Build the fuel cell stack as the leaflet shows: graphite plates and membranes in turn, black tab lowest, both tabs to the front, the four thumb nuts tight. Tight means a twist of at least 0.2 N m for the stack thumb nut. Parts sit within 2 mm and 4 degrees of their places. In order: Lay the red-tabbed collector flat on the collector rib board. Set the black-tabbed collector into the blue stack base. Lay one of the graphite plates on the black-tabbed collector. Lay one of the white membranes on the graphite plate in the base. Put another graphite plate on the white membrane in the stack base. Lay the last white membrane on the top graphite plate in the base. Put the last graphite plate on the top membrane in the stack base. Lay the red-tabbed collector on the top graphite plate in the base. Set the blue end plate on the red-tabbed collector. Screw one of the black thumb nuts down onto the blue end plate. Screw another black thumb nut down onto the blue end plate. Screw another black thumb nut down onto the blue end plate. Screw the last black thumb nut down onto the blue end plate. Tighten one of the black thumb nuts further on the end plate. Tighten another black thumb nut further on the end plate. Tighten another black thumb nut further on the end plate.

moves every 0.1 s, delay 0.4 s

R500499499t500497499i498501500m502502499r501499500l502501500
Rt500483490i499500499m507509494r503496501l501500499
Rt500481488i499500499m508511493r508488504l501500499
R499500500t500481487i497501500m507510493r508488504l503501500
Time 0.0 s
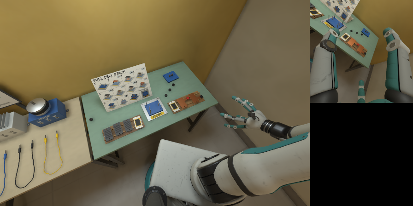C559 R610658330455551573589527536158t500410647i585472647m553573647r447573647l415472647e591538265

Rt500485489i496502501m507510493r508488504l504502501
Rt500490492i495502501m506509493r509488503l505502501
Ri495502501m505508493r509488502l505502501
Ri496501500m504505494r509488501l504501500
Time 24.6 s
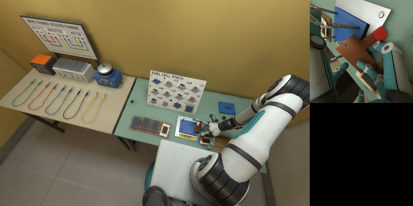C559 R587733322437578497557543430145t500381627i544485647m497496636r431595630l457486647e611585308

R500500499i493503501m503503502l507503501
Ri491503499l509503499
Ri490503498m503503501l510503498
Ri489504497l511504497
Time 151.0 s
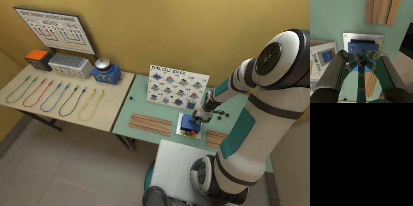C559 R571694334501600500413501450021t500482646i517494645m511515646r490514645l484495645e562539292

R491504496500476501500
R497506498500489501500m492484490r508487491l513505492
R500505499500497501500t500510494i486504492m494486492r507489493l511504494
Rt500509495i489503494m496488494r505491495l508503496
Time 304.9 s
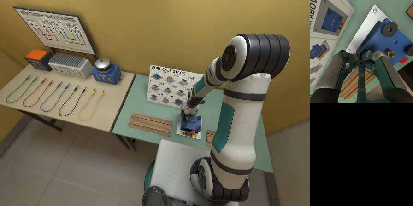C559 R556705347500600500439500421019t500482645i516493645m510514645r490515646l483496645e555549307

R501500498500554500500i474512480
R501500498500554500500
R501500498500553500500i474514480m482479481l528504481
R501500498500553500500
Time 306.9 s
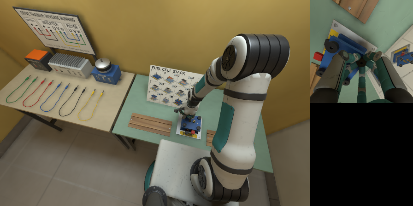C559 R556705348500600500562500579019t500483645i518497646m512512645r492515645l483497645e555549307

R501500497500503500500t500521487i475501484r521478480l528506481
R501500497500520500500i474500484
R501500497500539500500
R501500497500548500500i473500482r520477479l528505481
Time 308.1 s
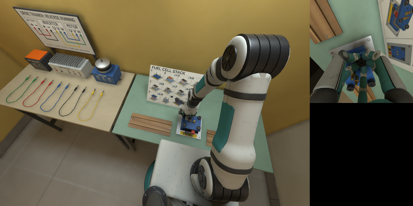C559 R556706347499600500600501503020t500482646i517492646m516509644r497516645l483502644e555549308

R501500499500512500500t501522486i474515480m467492482r504470481l531484480
Rt501521486i477514482m468493482r505468479l530501479
Rt502518488i483513486m473492483l517525484
Rt502518488i485513487m474492484r508467478
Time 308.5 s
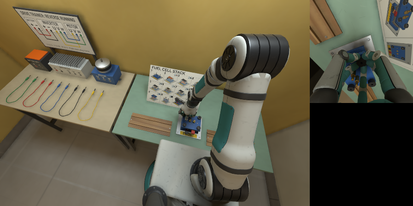C559 R556706347500600500600500499020t500482646i517493646m516509644r497516645l483500644e555549308

Rt501514492i489510491m481491488r509474483l516516488
R501498492t500504498i496503497m494497497r503490496l506505497
R502496493t500499500i500499500m500500499r500499500l501498500
R502496493m499501499r499499500l501498499
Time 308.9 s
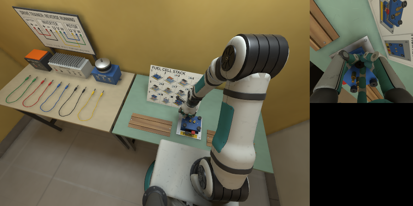C559 R556706348500600500599500489017t500484644i510493643m510509643r492518646l491482642e555549307

R501496494t500500499i499501499r498500500l500499499
R501495496t500500499i499501498m497501499l499500499
R501494496t500498499i499501498m497502499r497502500l497499500
R501489497t500494500i506500498m500508499r494505500l491501501
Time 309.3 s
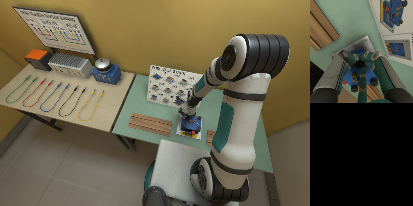C559 R556705348500600500599500488020t500483645i513492644m513509644r493519646l490482643e555549306

R501484498500499500500t500491501i512500499m503512500r492506500l486505503
R501481499500492500500i513500500m503513501l487504503
R501482499500483500500t500495501i509499502m503508502r496502501l490507503
R501488499500469500500m501503502r498501501
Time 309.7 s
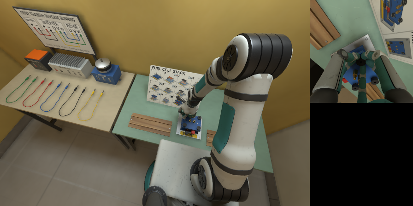C559 R556704347500600500599500488025t500480645i516490645m516512645r491519646l488481642e555548306

R503493497500456500500i501500502r498500501l497504501
R506497492500450500500l499502500
R510499487500450501500l499501500
R513499483500452501500
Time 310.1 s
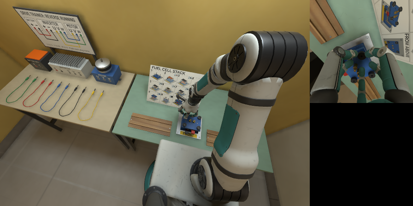C559 R556697347500600500600500500043t500471646i528491645m517524645r484525646l474486646e555544301

R515499480500453500500
R516499478501453499500
R516499478500453500500
R516499478500453500500
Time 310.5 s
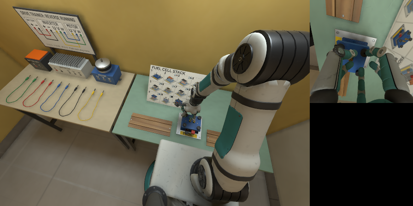C559 R559695344500600500577500564045t500470646i529491647m518525647r482525647l472490646e556542298

R516500479500454500500
R516500479500455499500
R515499480500455499500
R513499481500454500500
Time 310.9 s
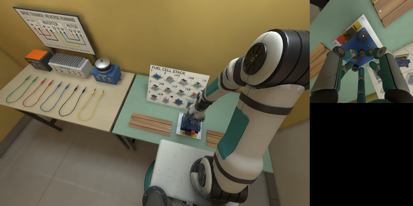C559 R565695336500600500518500598045t500470646i529491647m518525647r482525647l471490646e559540294

R511500484500452500500
R508502489500450500500
R505504494500449499500
R502509497500449499500
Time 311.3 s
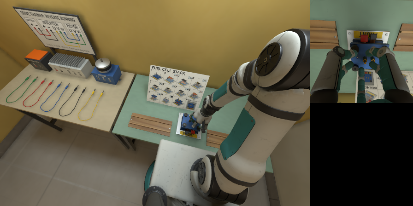C559 R571695328500600500452500588045t500470646i529491647m518525647r482525647l471490646e563538291

R501514498500449500500
R501516499500449500500
R501514499500454500500
R500509499501472500500
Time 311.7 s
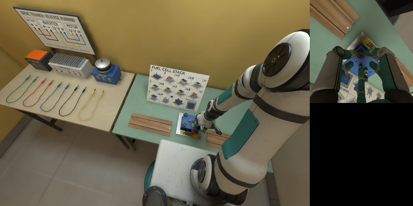C559 R575696323500600500406500533045t500470646i529491647m518525647r482525647l471490646e565538290

R500504499
R500501498500499500500
hold
hold
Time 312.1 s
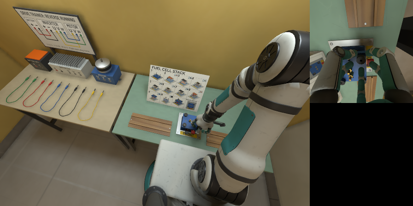C559 R575703323500600500408500461045t500470646i529491647m518525647r482525647l471490646e567542296

hold
hold
hold
R500500499
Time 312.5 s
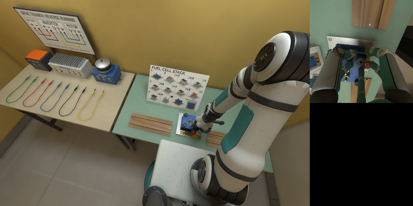C559 R575704323500600500412500453045t500470646i529491647m518525647r482525647l471490646e567543298

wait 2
Rr501499500
R501500499t500503500i496501500m498497500r503496500l503501500
Rt500507500i493502500m496494500r505494500l506502500
Rt500510500i490503500m494492500r506492499l509503500
Rt500510500i490503500m494491500r504495499l511504500
R500500499500501500500t500505500i495502500m497495500r503495500l505502500
Rt500499500i495502500m497496500r503496500l505502500
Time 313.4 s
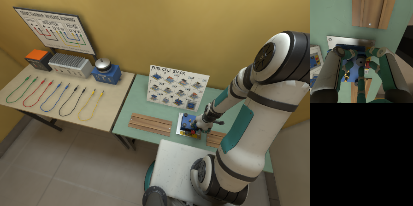C559 R575704323500600500411500453043t500471646i529491647m518524647r483524647l472490646e567543298

Rt500507497i491503495m494492495r505493496l509503495
R500500498501501500500t500515492i482506488m488484488r511485489l518506488
R501500499501503500500t500520488i475508482m484479482r514480483l525508482
R501500499500507500500t500518489i477507484m485480483r513482485l523508484
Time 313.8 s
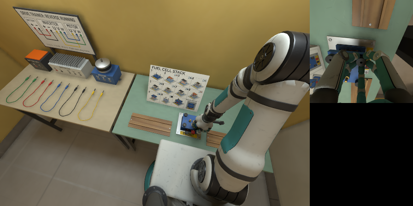C559 R575705323500600500411500454025t500480647i519494647m512516647r488517647l481494647e568543298

R500500498500524500500m485480484l522507485
R500501498500542500500t500519489i476508483m484478482r513479484l524507484
R500501498500551500500t500520488i475511482m483478481r512477483l526505483
R500500499500553501500t500520488i477514482m480481482r509475483l528501482
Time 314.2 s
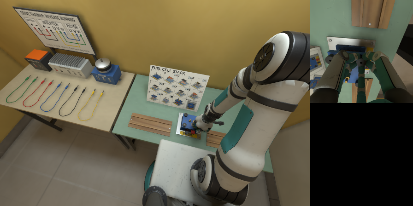C559 R575705323500600501411500455021t500481646i517495646m511515646r490514646l483494646e568544298

R500500499500553501500t500520487i478518482m478484482r505473483l529496482
R501500498500553500500i479520483m476486483r503472484l528494483
R500500498500554500500i480521483r502472484l529492483
R500500498500554500500i480522482m475486482r501471483l530491482
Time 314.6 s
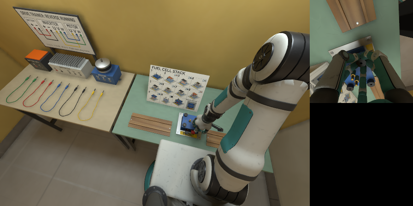C559 R575705323500600500400500497019t500482646i514490645m513511645r495517645l482499645e568544299

R501500498500553501500
R501500498500553501500i480523481m474485481r501469482l531490481
R501500498500554500500t501520487i480524481m474486481l531489480
R500500498500551500500t501520487i480525481r500468481l532488480
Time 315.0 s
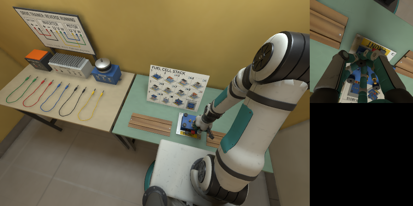C559 R575705323500600500434500575019t500483645i513489645m514510645r496517644l482500645e568544299

R500500498500533501500
Rt501521487i480525481m474485481r501468481l532489480
Rt501521487i480522481m478483481l532500479
hold
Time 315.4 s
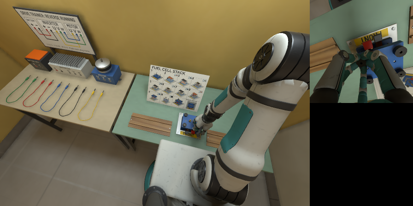C559 R575705323500600500505500600019t500483645i514490645m514510645r496517644l483499645e568544299

R502500497500503500500
R502500498500509500500r504468479l532501478
R502500498500515500500
R502500497500512500500i480523481r503467479
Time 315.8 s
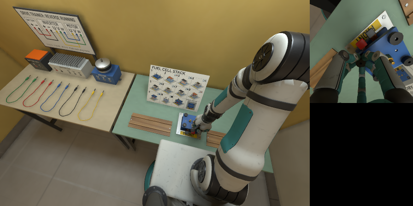C559 R575705323500600500532500595019t500483645i514493645m510513645r491516645l482492646e568544299

hold
hold
R502498497t501516490i483517486m483486487r505473484l525502485
R502496497500503501500t500506497i494505496m494495496r502491496l509501496
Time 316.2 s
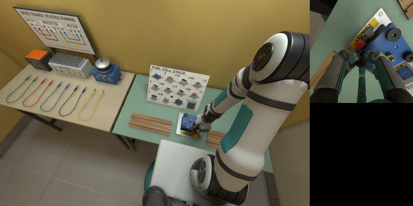C559 R575705323500600500542500591019t500483645i514493645m510513645r491516645l482492646e568544299

R502495497500504501500t500499500i500501500m499500500r499500500l500499500
R502495498500507500500i501500500m499501500r499500500l500499500
R501494498500524500500m498501499l500498499
R501493498500542500500t500499500i500501499m499500499r498499500l499499500
R501495499500550500500t500497499i501501498m500501498r497500499l497499499
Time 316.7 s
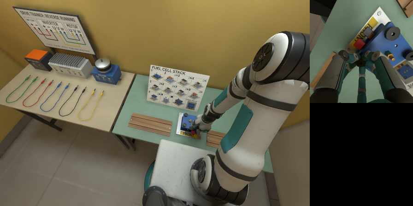C559 R575705323500600500546500589020t500482645i515492645m511513646r492517645l482493646e568544298

R501498499500552500500t500494500i506501499m501505498r496503499l495499500
R501501499500552500500t500494500i508500500m502506499r496503500l495500500
R501504499500552500500t500496501i507500502m503505501r496503501l496500501
R501503499500537500500t500498501
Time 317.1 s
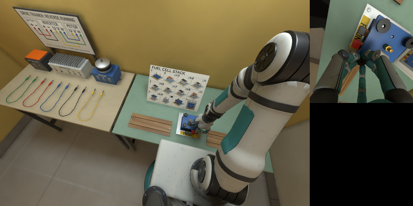C559 R575703323500600500573500568025t500481646i518491646m513516647r490518646l481492646e567542297

R500501499500516500500t500499501
Rr499501501
Rt500499500m500500501
Rt500501500m501501501l500501500
